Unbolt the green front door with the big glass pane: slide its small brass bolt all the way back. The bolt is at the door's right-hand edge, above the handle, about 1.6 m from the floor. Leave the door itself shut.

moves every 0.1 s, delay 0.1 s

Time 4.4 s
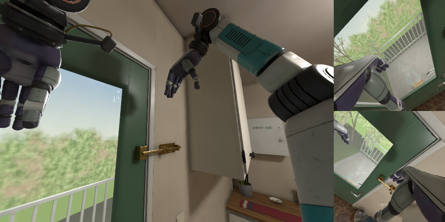C488 R511463338500600500422500562093t515490622i521603619m504605623r487605619l472601598e570482302 L442495297500600500578500438093t515510622i521397619m504395623r487394619l472398598e430477211

hold
R501503501501500502500t500504500i500497501m500496500r500496500l500498501
R502508504504500505500t500507500i500494502m500493500r500493500l500495503
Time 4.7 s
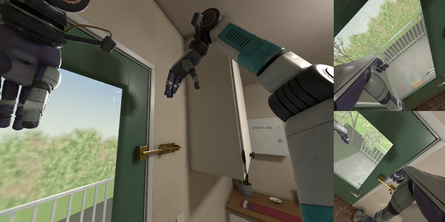C488 R511464338500600500422500562093t515490622i521603619m504605623r487605619l472601598e571482302 L442495297500600500578500438093t515510622i521397619m504395623r487394619l472398598e430477211

R504514509507500509500t500510500i500491503m500490500r500490500l500493504
R505519513510500512500t500510500i500490503m500489500r500490500l500494503
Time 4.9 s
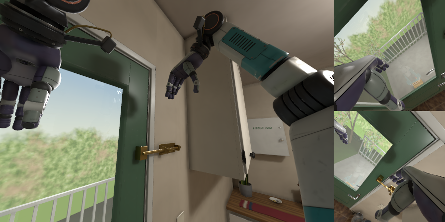C488 R511466340495600504422494562089t515496622i521599620m504600623r488600620l472598600e574485303 L442495297500600500579500438093t515510622i521397619m504395623r487394619l472398598e431477211

R505522514511500514500t500511500i500489502m500489500r500490500l501493503
R505523514512500515500t500511500i500489501m500489500r500489500l501492503
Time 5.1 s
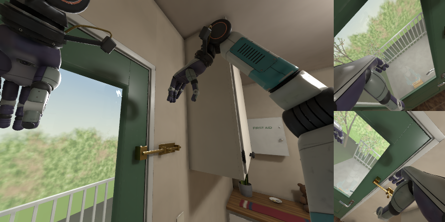C488 R512470343485598512423481561076t515502622i521593622m504593623r488593620l472594602e581492306 L442495297500600500578500438093t515510622i521397619m504395623r487394619l472398598e430477211

R504524514512500515500t500510500i500489501m500489500r500489500l500491503 L500499499
R504524514511500515500t500507500i500490500m500489500r500489500l500491503
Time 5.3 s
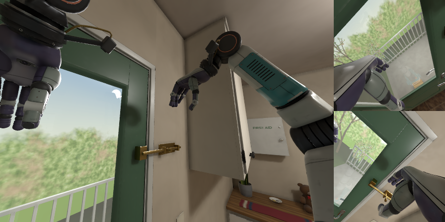C488 R512476346474594521426467559062t515509622i521585623m504586623r488586620l472589604e587502311 L442495297500600500578500438093t515510622i521397619m504395623r487394619l472398598e430477211

R504524514511500515500t500506500i500489500m500489500r500490500l500490502
R504525514511500515500t500505500m500495500r500495500l500491502
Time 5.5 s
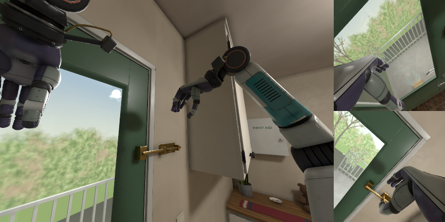C488 R513481350464589529431454555051t515513622i521579623m504579623r488579620l472583606e592515317 L442495297500600500579500438093t515510622i521397619m504395623r487394619l472398598e430477211

R502524514511500514500t500506500i500497500m500496500r500496500l500497501
R500522513511500513500t500501500i500499500m500499500l500498500e451571553
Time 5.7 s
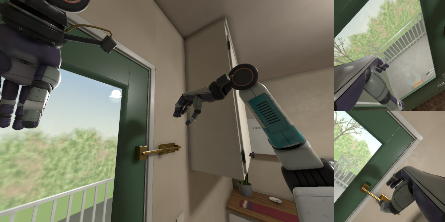C488 R513486353454581536437441550043t515517622i521573623m504575623r488576620l472577607e590530326 L442495297500600500578500438093t515510622i521397619m504395623r487394619l472398598e430477211

R500523513511500512500t501506498i500494499m500495499l500499500e439568545
R502525515511500513500t500498500i500499500m500499500
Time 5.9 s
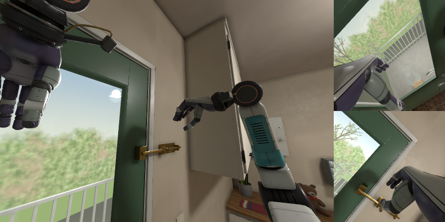C488 R513490356445572543444430544040t515518622i521573623m504574623r488574620l472577607e580546337 L442495297500600500578500438093t515510622i521397619m504395623r487394619l472398598e430477210

R503526516511500513500t500501500i500501500
R504526516510501513500t500502500i500501500m500501500
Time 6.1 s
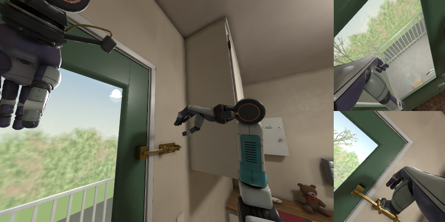C488 R513495359438561549452421538037t515519622i521571623m504572623r488574620l472576607e566560345 L442495297500600500579500438093t515510622i521397619m504395623r487394619l472398598e431477210

R503526516511501514500t501514497i500495499m500497499
R502526517511500514500t500502500i500501500m500501500
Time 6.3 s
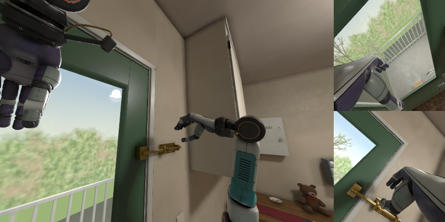C488 R514500363432550554461413531036t515521622i521572623m504572623r488574620l472576607e553573347 L442495297500600500579500438093t515510622i521397619m504395623r487394619l472398598e430477211

R500526517511500513500l501499500
R500526517511500514500
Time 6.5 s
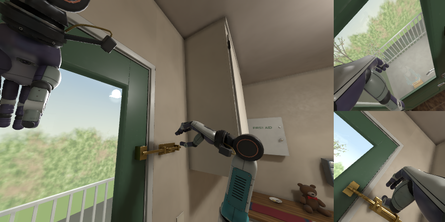C488 R514505367427537557471407523030t516526621i521571623m504572622r488574620l472576607e542586345 L442495297500600500579500438093t515510622i521397619m504395623r487394619l472398598e430477211

R499525517511500514500
R498524518511501514500
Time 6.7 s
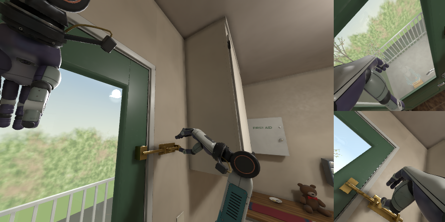C488 R513510371423524560481403515035t515522622i521573623m504573623r488574620l473575607e531596340 L442495297500600500579500438093t515510622i521397619m504395623r487394619l472398598e430477211

R497521517510501513500
R495516513508500510500
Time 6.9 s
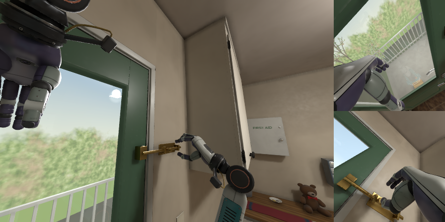C488 R513515375422511562492401507036t515522622i521573623m504573623r488574620l473575607e522604334 L442495297500600500579500438093t515510622i521397619m504395623r487394619l472398598e430477211

R496510509505500507500
hold
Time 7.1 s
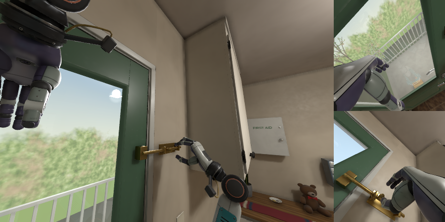C488 R512518378422502562499400501036t515522622i521573623m504573623r488574620l473575607e515608329 L442495297500600500579500438093t515510622i521397619m504395623r487394619l472398598e431477211

hold
hold
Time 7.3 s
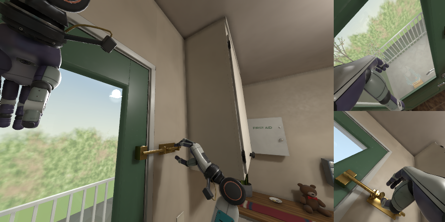C488 R512518378422500562500400500036t515522622i521573623m504573623r488574620l473575607e512609327 L442495297500600500579500438093t515510622i521397619m504395623r487394619l472398598e431477211

hold
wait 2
R500499499
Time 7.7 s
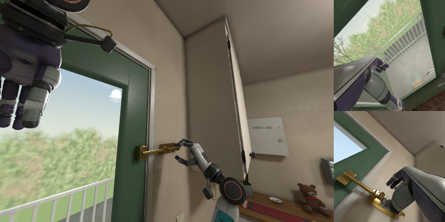C488 R512518378422500562500400500036t515522622i521573623m504573623r488574620l473575607e512609327 L442495297500600500579500438093t515510622i521397619m504395623r487394619l472398598e431477211

hold
hold
R496499503t500501500m500499500r500497500l500498500
